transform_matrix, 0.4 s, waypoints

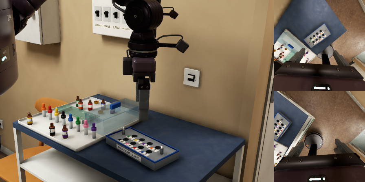R 504 -201 355, 0 0 -100, 0 -100 0, 110. L 549 194 390, 0 0 -100, -2 -100 0, 99. Base. Camera 452 -897 620, 6 95 -31, 100 -5 2
right matrix: 1.000 0.000 -0.002 0.504 0.000 -1.000 0.001 -0.201 -0.002 -0.001 -1.000 0.355; gripper: 0.110
left matrix: 1.000 -0.016 -0.004 0.549 -0.016 -1.000 0.003 0.194 -0.004 -0.003 -1.000 0.390; gripper: 0.099
base: 0.000 0.000 0.000

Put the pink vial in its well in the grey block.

right matrix: 1.000 0.000 -0.002 0.505 0.000 -1.000 0.000 -0.201 -0.002 0.000 -1.000 0.355
left matrix: 0.991 -0.135 -0.001 0.533 -0.135 -0.991 0.003 0.247 -0.001 -0.003 -1.000 0.257; gripper: 0.033
